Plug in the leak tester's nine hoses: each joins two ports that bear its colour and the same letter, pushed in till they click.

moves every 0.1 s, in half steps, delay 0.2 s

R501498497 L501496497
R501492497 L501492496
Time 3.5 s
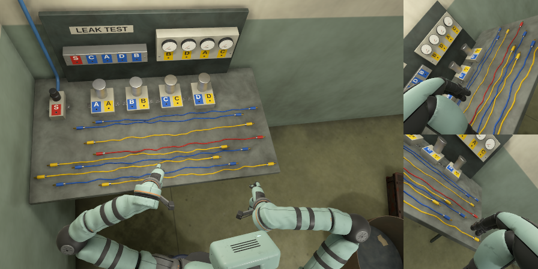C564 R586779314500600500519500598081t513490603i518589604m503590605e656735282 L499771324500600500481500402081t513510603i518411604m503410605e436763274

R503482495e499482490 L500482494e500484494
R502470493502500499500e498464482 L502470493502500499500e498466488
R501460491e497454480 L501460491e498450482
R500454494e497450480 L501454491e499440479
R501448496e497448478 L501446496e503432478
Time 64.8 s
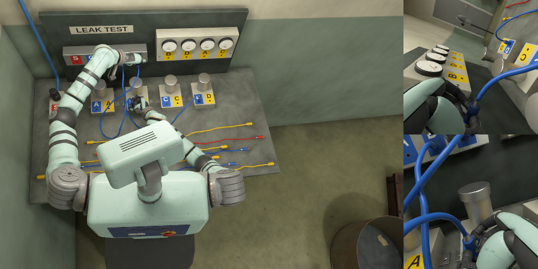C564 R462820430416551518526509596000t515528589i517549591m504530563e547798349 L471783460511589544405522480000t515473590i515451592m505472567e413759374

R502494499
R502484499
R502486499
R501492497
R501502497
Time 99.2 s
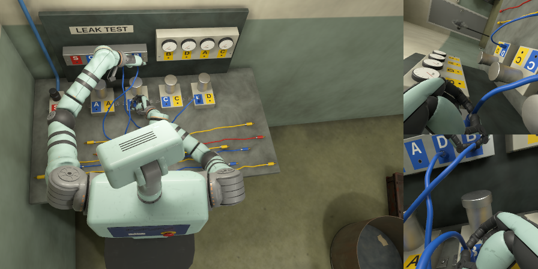C564 R464817430418555517521500598001t516527590i516545592m506537555e554796353 L471783458510588545403519485000t516472590i516455591m506463555e411760373

R561452486499498498500t499495500i499507500m499500504 L503490497t499506500
R566444478499496490500 L502490493t500502499i500498500m500500502
R569440468500496481500m500500501e573478509 L501490489
R567442462502494474500e568472513 L499490490t500499500
R564448459500492468500e560468516 L499488490
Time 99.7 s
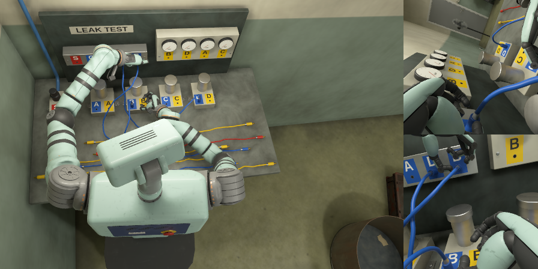C564 R478808427420557516520500598015t514520590i514558591m505537562e567795352 L471781458510588545403519484016t514480591i514440591m506464562e411759373

R562452458499492465500e553464518 L499486490
R560452459499492465500e547462520 L499488490
R560452459500492464500e541460520 L501488489
R560454459500492462500e539458521 L500488487
R560454459498492463500e535454522 L499486485
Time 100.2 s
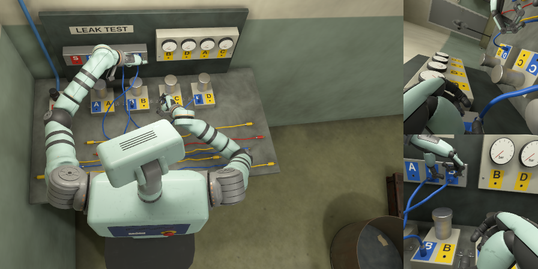C564 R496795416439578512513495599015t514520590i514558591m505537562e583787355 L471779456510588545403519484014t514479591i514442591m506464563e409759372

R561456460498492463500e533452523 L499486484
R558462466500494462500e533450523 L500488481
R558470472500494464500 L502490480
R556478479499492465500 L501490483
R556486483498492463500 L501492483
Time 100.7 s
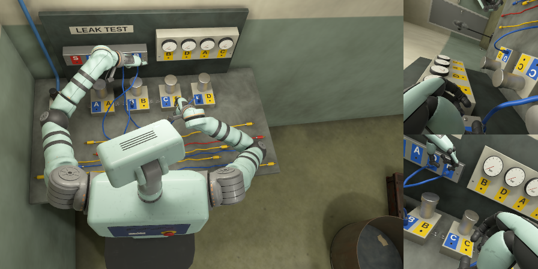C564 R514785405468594509504491600015t514520590i514558591m505537562e593775360 L471776452510588546403519484014t514479591i514442591m506464563e406759371

R555496488498494463500 L501492483
R552504493499494465500 L501492485
R551512500500492464500 L501492485
R551520506500492462500 L501494485
R550528510498494463500 L500494487
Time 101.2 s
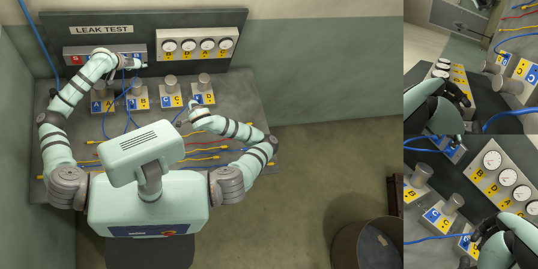C564 R531783402504600508493492599015t514520590i514558591m505537562e603762361 L471775448510588545403519484014t514479591i514442591m506464563e403759370

R549536515500494464500 L501494489
R549544521501494466500 L501494489
R546548524499492466500 L501494489
R542548524500494468500 L499494492
R537542521501494472500 L500496494
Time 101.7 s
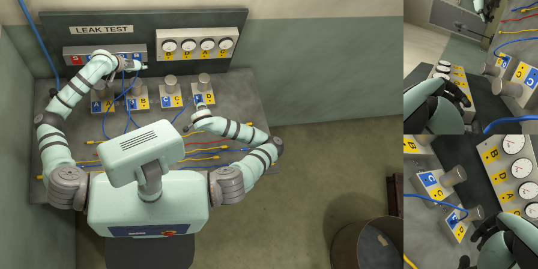C564 R545792406533594509485496599015t514520590i514558591m505537562e605762359 L472774445510588546403519484014t514479591i514442591m506464563e401759369

R526530514501496478500 L499496492
R518518509501498485500 L499496492
R510506503
R502500499
hold
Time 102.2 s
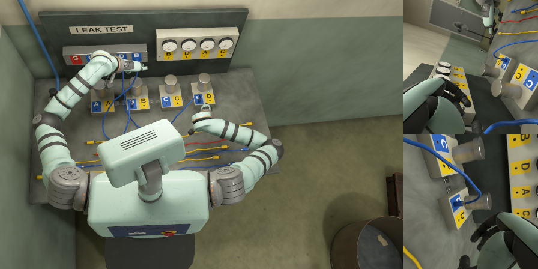C564 R555803412554583511480500598015t514520590i514558591m505537562e606764357 L472773444510588545403519484014t514479591i514442591m506464563e400759368

hold
L499496498
hold
hold
R499494496
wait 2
R499498498
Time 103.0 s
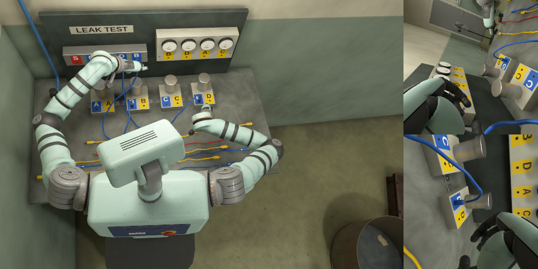C564 R555802412554583511480500598015t514520590i514558591m505537562e606764357 L472773444510589545403519484014t514479591i514442591m506464563e400759368

hold
B500497500
B501489500
L501496497 B503477500
B505465500
B506454500
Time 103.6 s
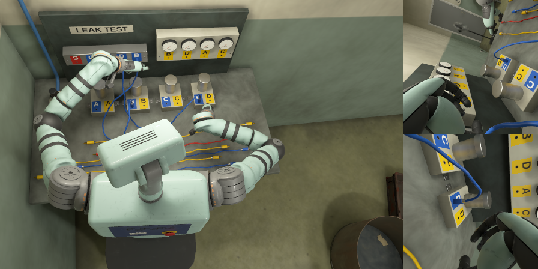C564 R558802412555583511480500598015t514520590i514558591m505537562e611764358 L474773444511588546403520484014t514479591i514442591m506464563e405759369

B506446500
B507440500
B507438500
B507437500
B507439500
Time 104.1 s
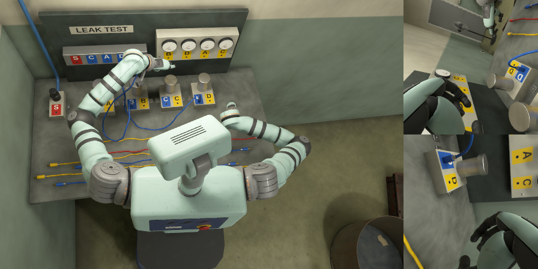C564 R586803417554583511480500598015t514520590i514558591m505537562e634764362 L503773449510589545403519484014t514479591i514442591m506464563e428759373

B507444500
B506452500
B505461500
B503471500
B502483500
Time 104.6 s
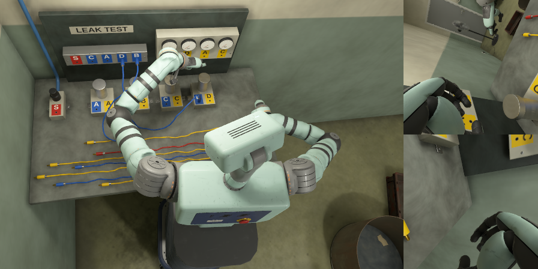C564 R619803423554584511480500598015t514520590i514558591m505537562e668764368 L536773455510589545403519484014t514479591i514442591m506464563e463759379

hold
R490494497
hold
hold
hold
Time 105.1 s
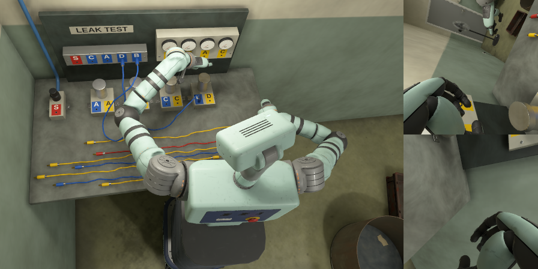C564 R621802423554583511480500598015t514520590i514558591m505537562e672764369 L538773455511588545403520484014t514479591i514442591m506464563e467759380

hold
hold
hold
hold
hold
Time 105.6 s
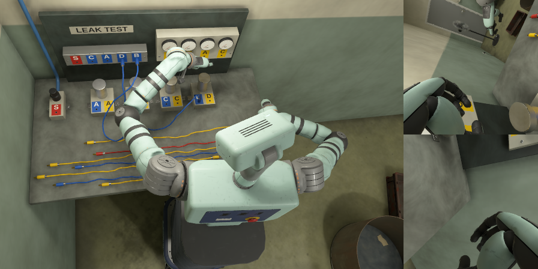C564 R623803423554583511480500598015t514520590i514558591m505537562e673764369 L539773455510589545403519484014t514479591i514442591m506464563e468759380

R497500497 L487498487500494500500
R497502497 L473500475501488502500
R495502497 L456502462499484504500
R492502496 L439504451499478504500
R492502496 L428506444500472506500
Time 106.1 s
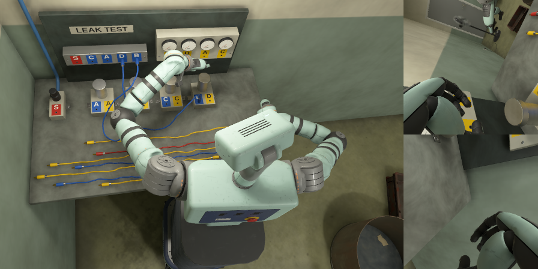C564 R622804423554583511480500598015t514520590i514558591m505537562e672765369 L533774451505589546404518477014t514479591i514442591m506464563e461760376

R490504497 L421506440498468507500
R490506497 L419506437498468507500
R490508497 L419508437498468507500e443496433
R490508497 L419508437498468507500
R490510497 L417508437498468507500
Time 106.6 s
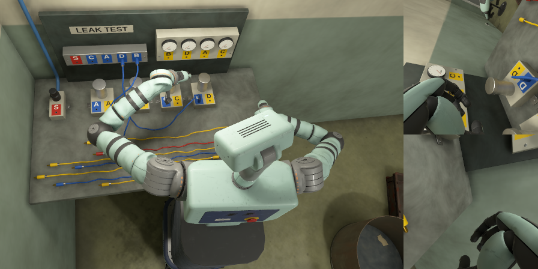C564 R619806423554583511480500598015t514520590i514558591m505537562e670767369 L511776435487589545414512450014t514479591i514442591m506464563e444759358

R490510495 L418508439498468507500
R488510496 L418510439498466507500
R486512496 L418512439499466509500
R486514496 L417516442499468509500e469472422
R486516496 L416520444498468507500e477476421
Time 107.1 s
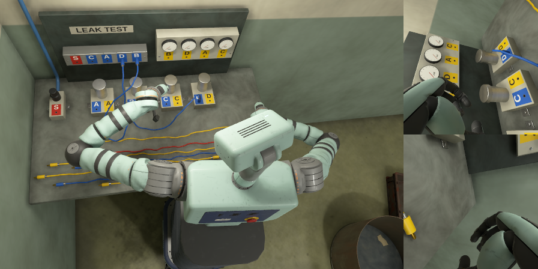C564 R616809422554583511480500598015t514520590i514558591m505537562e668769370 L491779419471588538431508428014t514479591i514442591m506464563e433754342

R484514497 L416524446498466507500e481470424
R484514497 L418530450499466509500
R486514496 L416536452499466509500
R488512496 L416538457499466509500
R490512495 L416542459499468509500
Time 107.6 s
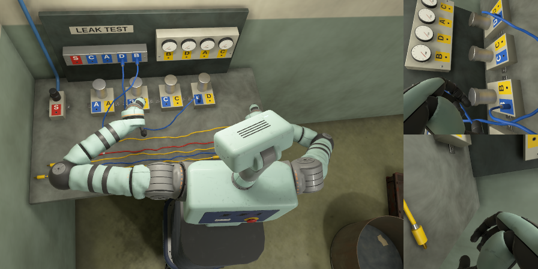C564 R612814422554583511480500598015t514520590i514558591m505537562e664773371 L467786405455586526455503411014t514479591i514442591m506464563e427746320

R490510497 L417548461499468509500
R490508497 L418552464501468508500
R491508499 L419556466500468506500
R493508498 L420560468498468507500
R495506497 L420560470499470509500
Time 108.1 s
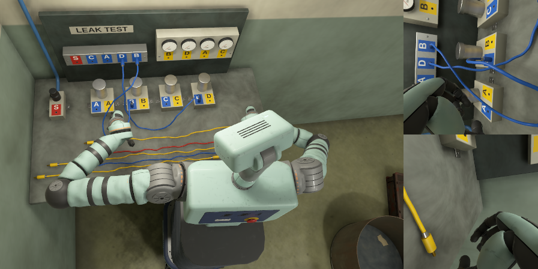C564 R609817421554583511480500598015t514520590i514558591m505537562e661776371 L445800394444582511483501401014t514479591i514442591m506464563e427746306

R495504497 L423560471498470507500
R495502497 L430554473500472506500
R497502497 L439546476500476506500
R499502496 L453536480499482504500
R499502496 L470522485499488503500
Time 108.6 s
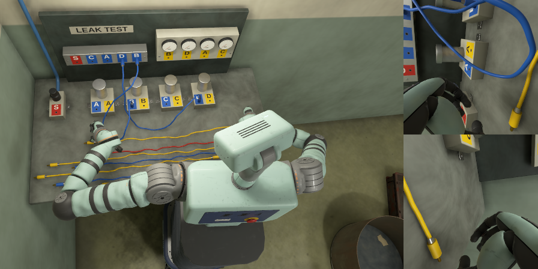C564 R607819421554583511480500598015t514520590i514558591m505537562e659777371 L424816386439579494509500400014t514479591i514442591m506464563e431756299

L487508492499494503500
L497500497
R502498499
hold
hold
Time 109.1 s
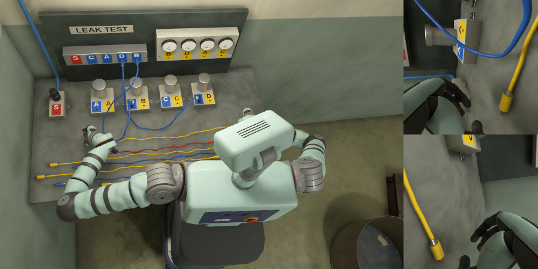C564 R606820421554583511480500598015t514520590i514558591m505537562e658778371 L418820384438578489517500401014t514479591i514442591m506464563e432760298

hold
R503496497 L504496499
R506496498 L506496498
R506498498e503492503
hold
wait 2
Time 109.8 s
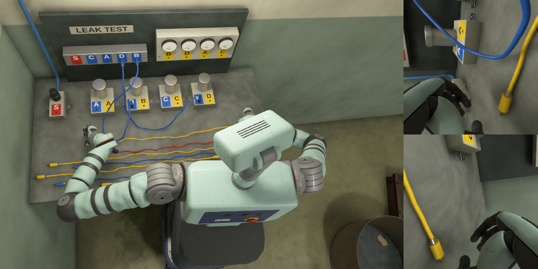C564 R607820421554583511480500598015t514520590i514558591m505537562e659777371 L418820384438578489517500401014t514479591i514442591m506464563e433760298

R503508495499500498500 L506508498
R506522494 L512520498502502499500
R508532491 L515530499
R508538491 L514536497501502502500
R504536494 L510534499
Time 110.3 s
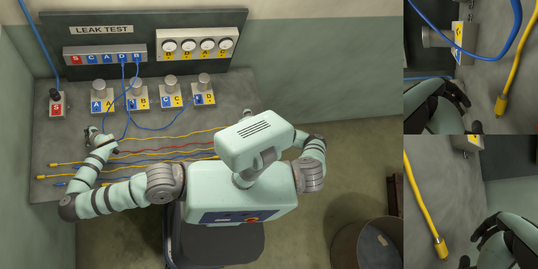C564 R607823421555583511480500598015t514520590i514558591m505537562e659778371 L419823384438578490516500401014t514479591i514442591m506464563e433762298

R503530497 L504528499500502500500
R501524497 L501522497e502506506
R501518497 L501516497
R501508497
L501498497
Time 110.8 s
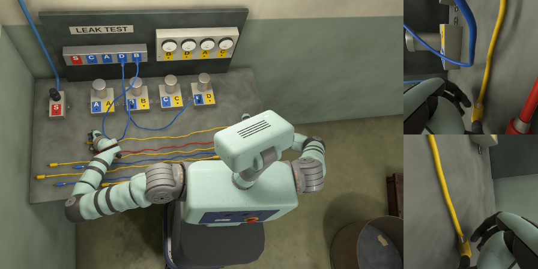C564 R608833420555583511480500598015t514520590i514558591m505537562e658780369 L421832384438578491515500401014t514479591i514442591m506464563e436768299

hold
hold
R501496497498502501500t500502500i500498500 L502496499t500498500i500502500
Rt501505500i501496500 Lt500496500i500505501
R502496499i501496500 Li500505500
Ri501496500 Lt501497500i501505500
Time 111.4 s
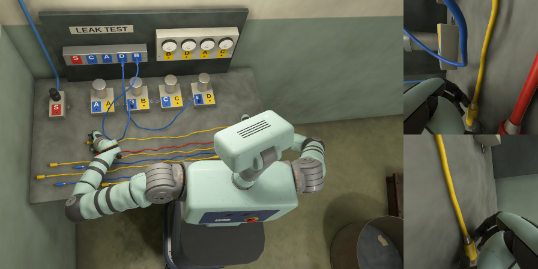C564 R608834419555583510481501598013t514521590i514557591m505537562e658780369 L421834384438578491515500401013t514478591i514443591m506464563e436769299

Rt500502500i500496500 Li501505500
Ri500496500 Lt500498500i500505500
Rt500502500i500496500 Lt500498500i501505500
Rt500503500 Lt500500499i501502499
Rt500501499i500498499 Lt501491495i502510494m500500498
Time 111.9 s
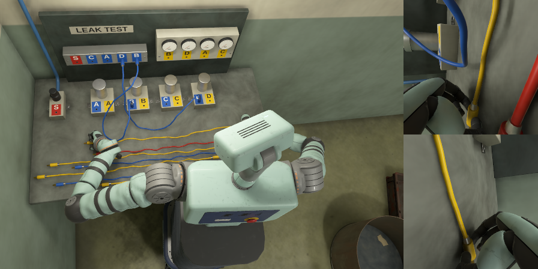C564 R608834420555583510481501598006t515526590i515552591m505536562e658780369 L421834384438578491515500401006t515475591i515449592m506464563e436769299

Rt501509495i502490494m500500498 Lt502482489i503516488m500500497
R501496497501500502500t502517490i504484489m500500497 Lt503479487i504518486
Rt503520488i504482487 Lt502480488m500500497
Rt503521488i505480487m500500497 Lt502478487i504520486m500500497
Rt503521487 Lm499505501
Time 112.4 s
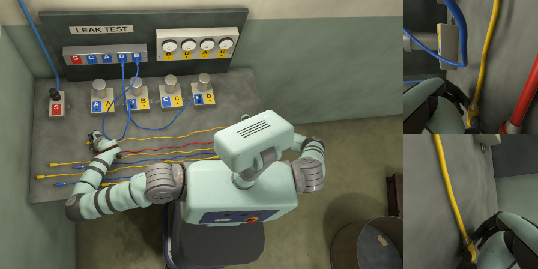C564 R608834419554583510481501598004t515527590i515550591m506537560e658780369 L421834384438578491515500401004t515474590i515451591m506463560e436769299

Ri505480486m500500497 Lm499505503
Rt503522486 Lm499504504
Lm500503505
Rm500500497 Lm500503505
Lm500502505
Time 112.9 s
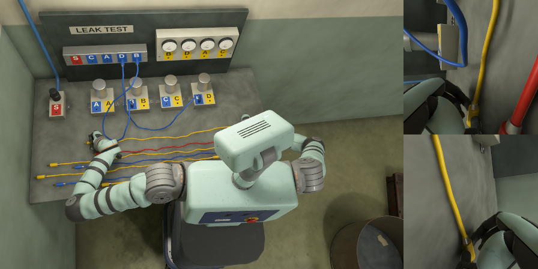C564 R608834419554583510481501598004t515527591i515549592m506537557e658780369 L421834384438578491515500401001t515473591i516451592m505468561e436769299

Lm500502504
hold
Rt502522485m500501499
hold
hold
Rt501514492i503487492
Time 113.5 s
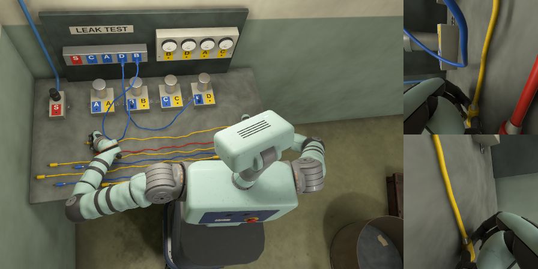C564 R608834419554583510481501598004t515527591i515549592m506537554e658780369 L421834384438578491515500401000t515473591i516451592m505472569e436769299

Rt500502499i500497499
Rt500499500i500501500
Rt500498500i500502500
Rt500498500i500502500
Rt500497500i500503500
Rt500496500i499503500
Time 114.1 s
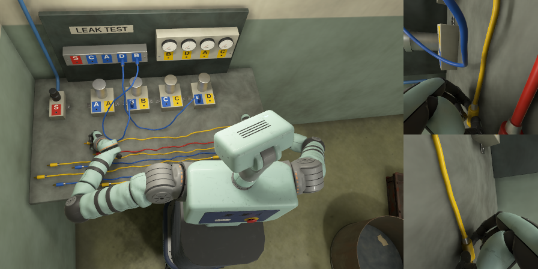C564 R608834419554583510481501598006t515525591i515551592m506538553e658780369 L421834384438578491515500401000t515473591i516451592m505472569e436769299

Rt500498500i499503500m500499503
Rm500499506
Rt500501500m500499506
Rt499501500m500500505
Rm500500504
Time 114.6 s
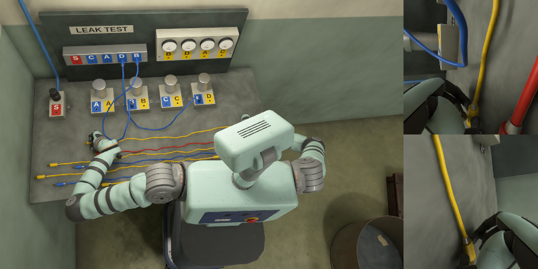C564 R608834419554583510481501598011t515522591i514555592m506536557e658780369 L421834384438578491515500401000t515473591i516451592m505472569e436769299

hold
hold
R501500497t501505500i501495500e499496504
R501502497i501494500
Rt500504500i501494500
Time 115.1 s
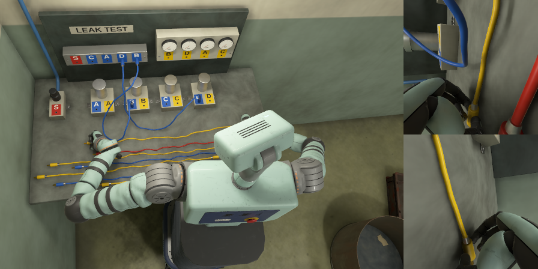C564 R608834419554583510481501598009t514524591i515554592m506536562e658780369 L421834384438578491515500401000t515473591i516451592m505472569e436769299

Rt500499499i500498499
Rt500506496i501492495m500500499
Rt502515491i503485490m500500497
Rt502516492
Rt501511495i502489494m500500497
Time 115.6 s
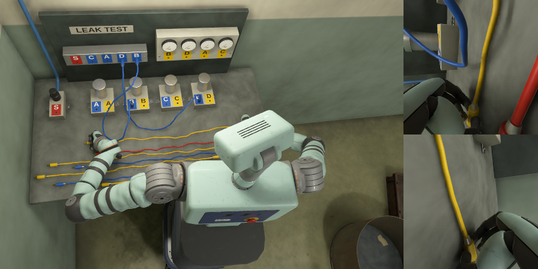C564 R608834419554583510481501598003t515527590i515549591m506536561e658780369 L421834384438578491515500401000t515473591i516451592m505472569e436769299

Rt501508497i501491496m500500497
hold
Rm500500497
hold
hold
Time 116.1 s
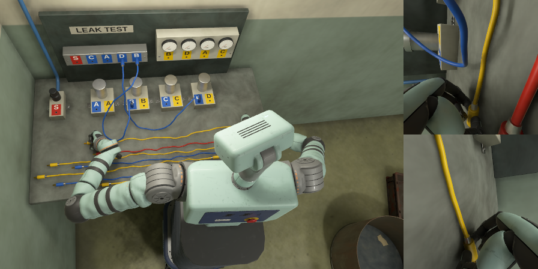C564 R608834419554583510481501598003t515527590i515549591m506536555e658780369 L421834384438578491515500401000t515473591i516451592m505472569e436769299

Rm499496504
hold
Rm499497505
Rm500497505
Rm500497505
Rm500497505
hold
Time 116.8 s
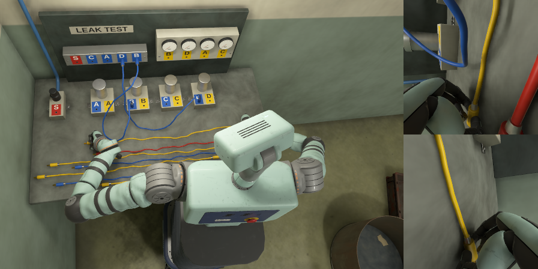C564 R608834419554583510481501598000t515527590i515549591m505532561e658780369 L421834384438578491515500401000t515473591i516451592m505472569e436769299

hold
hold
R502480499 L502480499
R500460500 L504460499
R498440501501502504500 L509438501500502500500
R493428504501504510500e509486508 L519424506500506500500
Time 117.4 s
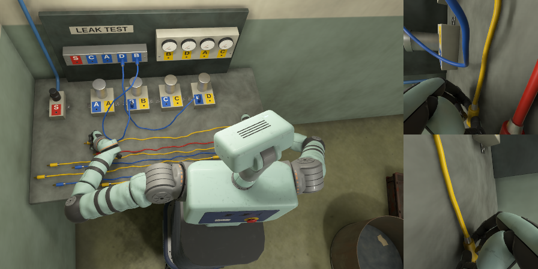C564 R608833419554583510481501598000t515527590i515549591m505529566e658780369 L421832384438578491515500401000t515473591i516451592m505472569e436768299

R485442511503506520500 L539422516501516497500
R477466518504508530500 L558428529503524495500
R474482522505510534500 L572438537503528495500e484468527
R474490522505510534500 L579444539503532495500e486472534
R474492522504510537500 L581446540503534495500e489478535
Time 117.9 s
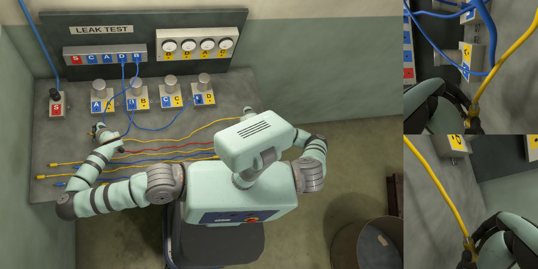C564 R602819423539592509487496599000t515527590i515549591m505529566e660777371 L431813390439579500501501400000t514473591i516451592m505472569e431757301

R475492519504510537500 L581446540503534495500e490480539
R475492519505510534500 L581446540502532493500
R475494519505510534500 L579448541502532493500
R473494520504510537500 L579448541502534493500
R473494520504508537500 L580450543503534495500
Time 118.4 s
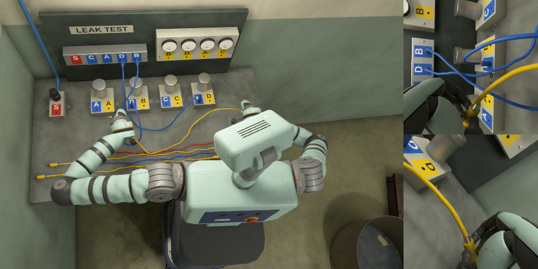C564 R595818428511599510498490599000t515527590i515549591m505529566e659777371 L451800401445582518473503404000t513472590i516451592m505472569e428752310

R473494520506508536500e498506494 L581452546504534492500
R472496518506510536500e496508495 L582456548504534492500
R475494519506510536500 L581462551502534493500
R475494519503510535500 L580468555502534493500
R473496520503510535500 L581474559504536492500
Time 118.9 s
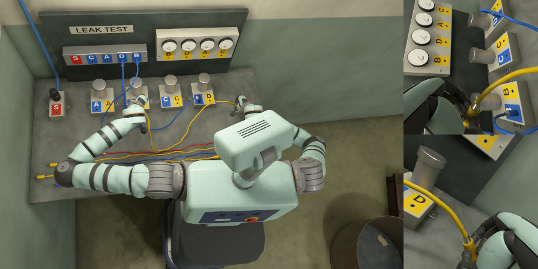C564 R585817435479597514511488599000t515527590i515549591m505529566e658780369 L473788414458584535445507417000t513472590i516451592m505472569e429752325

R473496520506510536500 L580480562504536492500
R472496518506510536500 L579486564504534492500
R472496518506510536500 L579490566502534493500
R472496518505510534500 L576496567503534495500
R472496518505510534500 L574500570504534494500
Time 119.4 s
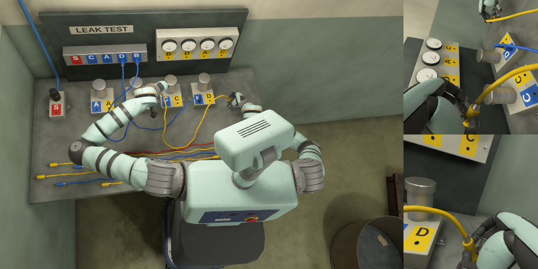C564 R576816441447582522525491596000t515527590i515549591m505529566e653786365 L498782433479585549420513442000t513472590i516451592m505472569e438758350

R472498518504510537500e471522489 L575506572504534492500
R472496518504510537500e469522489 L571508571502532493500e565518567
R474496515505510532500e465524489 L564508565503528495500e565516560
R477496514505508526500 L557508555503524495500
R482496510503506520500 L543506540503518495500
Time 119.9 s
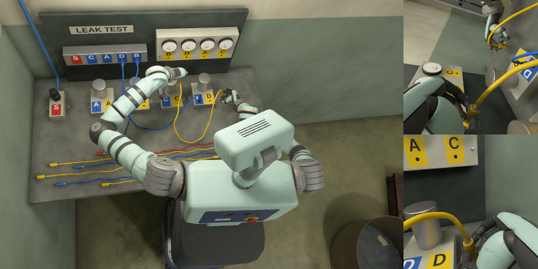C564 R567815447426560530536498593000t515528590i515549591m505529566e645793362 L518783453499584554406518470000t513472590i516451592m505472569e454761369

R489498504503504514500 L528504526503512497500
R494498500503502508500 L515500512502506499500
hold
R501496497
hold
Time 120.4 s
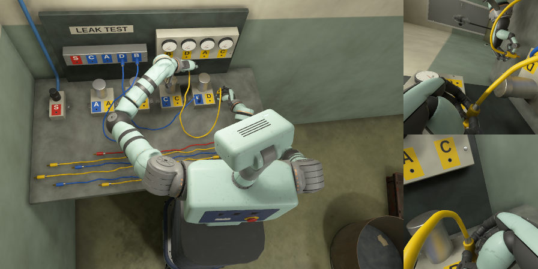C564 R563815450419548534540501592000t515528590i515549592m505529566e641796360 L527785461508583554404521483000t513472590i516451592m505472569e461761375

hold
hold
L499498498
hold
L499498498
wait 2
R491496492497502499500 L500494500495498497500
R481498487497502497500 L499492504492496494500
